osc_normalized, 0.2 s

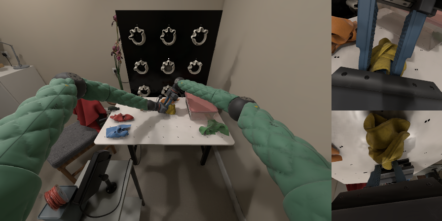R 982 31 75, -26 51 -82, -89 -45 0, 33. L 989 -11 29, 41 -81 -42, -89 -45 0, 5. Base. Head 2 36. Camera 156 4 635, 80 3 -60, 4 -100 0

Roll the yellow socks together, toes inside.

[-0.001, -0.001, -0.003, 0.000, 0.000, 0.000, 0.55, 0.000, 0.000, 0.000, 0.000, 0.000, 0.000, 0.88, 0.000, 0.000, 0.000, 0.000, 0.000]
